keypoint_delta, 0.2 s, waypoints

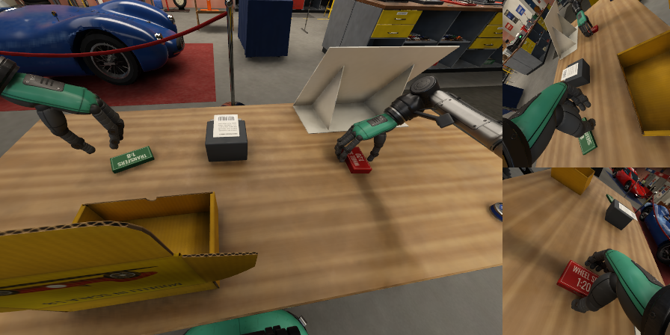R 344 394 393, 0 99 -14, -100 0 -2, 78, tips 15 1 124, 21 93 126, 4 94 125, -12 95 121, -27 95 107. L -293 254 271, -1 100 -2, -88 -2 -47, 25, tips 15 -27 124, 21 -67 125, 4 -67 125, -12 -67 122, -28 -70 109. Base. Head -9 35. Camera 1194, 3 76 65, 100 -4 0

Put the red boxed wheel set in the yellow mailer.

R500500501496500499505500500t500504500i500498500m500497500r500497500l500498501 L500500500496501498504501503t500500500i499499500m500499501l500500500 B500500500
